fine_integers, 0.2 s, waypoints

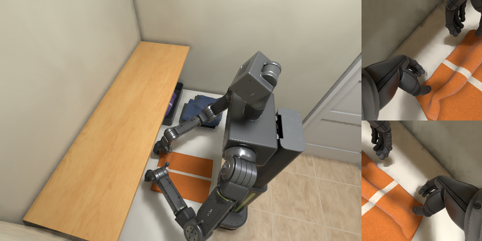R 472 8 58, -14 7 -99, 98 16 -13, 34, tips 13 16 104, 18 62 105, 4 63 105, -11 63 102, -23 65 92. L 464 163 57, -14 -7 -99, -98 17 13, 33, tips 13 -16 104, 18 -62 105, 3 -63 105, -10 -63 102, -23 -64 91. Base. Camera 197 485 1134, 16 -57 -81, -97 -24 -3
47172,821,5844,-19375,-22779,615,3372,1264,1607,10444,1782,6221,10516,354,6257,10526,-1081,6287,10238,-2335,6469,9198,46410,16250,5718,19252,-22850,-644,3347,1281,-1634,10448,1767,-6220,10515,329,-6261,10520,-1035,-6256,10226,-2339,-6424,9140,0,0,0

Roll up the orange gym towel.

48249,788,6065,-19290,-22658,884,3395,1251,1618,10443,1781,6214,10517,357,6247,10524,-1100,6272,10180,-2341,6477,9220,47495,16231,6030,19167,-22799,-881,3332,1271,-1651,10447,1764,-6238,10510,388,-6300,10479,-1019,-6293,10258,-2373,-6382,9173,20,-3,-1
